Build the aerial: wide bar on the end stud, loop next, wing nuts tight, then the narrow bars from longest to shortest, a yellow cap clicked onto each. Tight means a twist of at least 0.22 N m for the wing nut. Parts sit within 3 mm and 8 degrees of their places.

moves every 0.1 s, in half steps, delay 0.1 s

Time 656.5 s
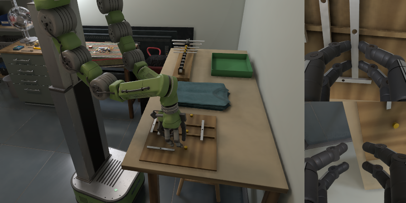C533 R519661428518598493538500592022t518481646i518519647m482519647r482481646e443618471 L511691478500600500599500485006t518510646i518488646m482489646r482511646e469619542

R538552566 L569432559502446501500
R550566584 L578438567502440501500
R555574592500500500500 L583440571502436501500
R552572589 L583440571502436501500
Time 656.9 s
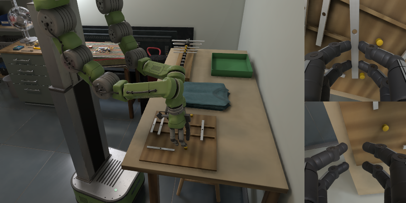C533 R526671440517598493538500593022t518481646i518519647m482519647r482481646e445620476 L524678488500600500598500518006t518510646i518488646m482489646r482511646e474619547

R540556571 L577442569502438501500
R527538550 L572444562502442501500
R512520529 L556454552502454501500
L539466536502468501500
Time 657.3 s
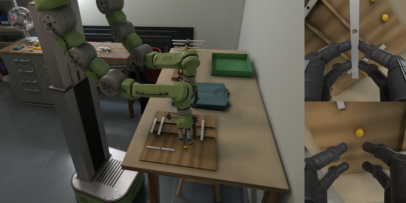C533 R535684455517598493538500592022t518481646i518519647m482519647r482481646e450619481 L540667502499600500581501558006t518510646i518488646m482489646r482511646e482615551

L518484518502484501500
hold
hold
hold
